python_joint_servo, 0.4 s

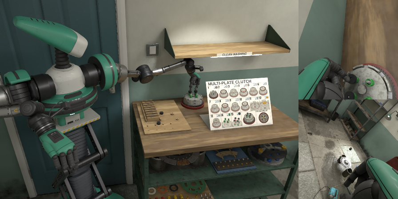R joints 112 71 -97 124 69 -63 48, 486 -202 277, 13 2 -99, 97 21 13, 5, tips 15 32 125, 16 61 126, 7 43 74, -10 40 66, -21 39 59. L joints -8 68 64 41 27 -78 19, 132 875 127, -2 -21 -98, -1 -98 21, 25, tips 15 -19 124, 15 -75 125, 6 -43 74, -10 -40 66, -21 -39 59. Torso joints 314. Base. Camera 1076 -389 801, -67 59 -44, 66 75 0
right.servo_j([1.962, 1.240, -1.702, 2.173, 1.208, -1.095, 0.830])
right.gripper.move(0.005)
right.move_thumb(0.015, 0.032, 0.125)
right.move_index(0.016, 0.061, 0.126)
right.move_middle(0.007, 0.043, 0.074)
right.move_ring(-0.010, 0.040, 0.066)
right.move_little(-0.021, 0.039, 0.059)
left.servo_j([-0.134, 1.180, 1.112, 0.721, 0.470, -1.366, 0.337])
left.gripper.move(0.025)
left.move_thumb(0.015, -0.019, 0.124)
left.move_index(0.015, -0.075, 0.125)
left.move_middle(0.006, -0.043, 0.074)
left.move_ring(-0.010, -0.040, 0.066)
left.move_little(-0.021, -0.039, 0.059)
torso.move(0.314)
base.move(0.000, 0.000, 0.000)

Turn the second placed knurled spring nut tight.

right.servo_j([1.960, 1.238, -1.703, 2.171, 1.205, -1.094, 0.832])
right.move_thumb(0.015, 0.033, 0.125)
right.move_middle(0.006, 0.043, 0.074)
left.servo_j([-0.147, 1.165, 1.120, 0.696, 0.473, -1.330, 0.322])
left.move_middle(0.007, -0.043, 0.074)
left.move_ring(-0.010, -0.040, 0.065)
left.move_little(-0.021, -0.039, 0.058)
torso.move(0.315)
